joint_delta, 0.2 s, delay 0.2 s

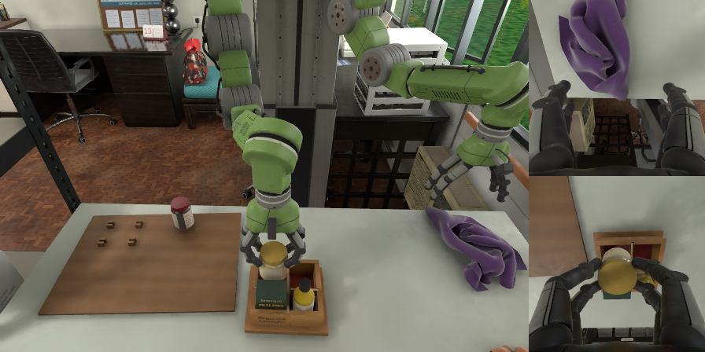R joints -17 28 2 80 57 -144 -16, 555 -54 121, 0 0 -100, 0 100 0, 41, tips 19 -28 146, 18 29 146, -18 29 146, -18 -28 146. L joints 34 -39 81 63 49 -133 106, 364 385 135, 0 0 -100, 0 -100 0, 126, tips 18 74 147, 18 -74 147, -18 -74 147, -18 74 147. Torso joints 847. Base. Camera 977 -35 645, -79 -6 -61, -6 100 -2

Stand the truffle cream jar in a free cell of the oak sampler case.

R502499496500491511489485t499518494i500473491m500473491r500525491 B500500500
